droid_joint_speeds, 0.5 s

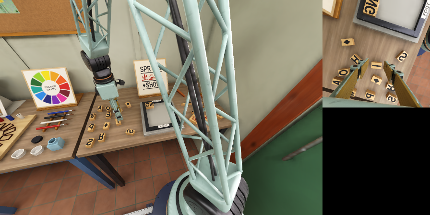R joints -17 22 121 -2 38 -65, 609 168 81, 0 -2 -100, -99 13 -1, 62. Torso joints 10. Base. Head -29 43. Camera 52 170 584, 64 -36 -68, -49 -87 0

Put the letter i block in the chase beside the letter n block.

[-0.06, 0.05, 0.01, -0.02, -0.06, 0.02, 0.65, 0.000, 0.000, 0.000, 0.000, 0.00, 0.00]
